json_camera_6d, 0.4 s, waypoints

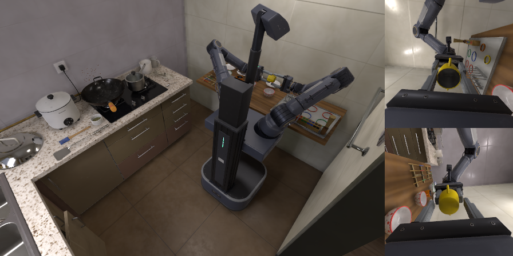R 601 -358 1495, -73 -47 50, -4 -70 -72, 72. L 577 -375 1511, 73 47 -50, 4 69 72, 54. Base. Camera 1782, -3 -70 -72
{"right": {"position": [0.601, -0.358, 1.495], "rotation": [-0.686, 0.541, -0.486, -0.042, -0.697, -0.716], "gripper": 0.072}, "left": {"position": [0.577, -0.375, 1.511], "rotation": [-0.685, 0.541, -0.488, 0.036, 0.695, 0.719], "gripper": 0.054}, "base": [0.000, 0.000, 0.000]}

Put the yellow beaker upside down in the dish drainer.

{"right": {"position": [0.597, -0.361, 1.496], "rotation": [-0.688, 0.540, -0.485, -0.043, -0.697, -0.716], "gripper": 0.044}, "left": {"position": [0.577, -0.375, 1.511], "rotation": [-0.685, 0.541, -0.488, 0.037, 0.695, 0.718], "gripper": 0.049}, "base": [0.000, 0.000, 0.000]}
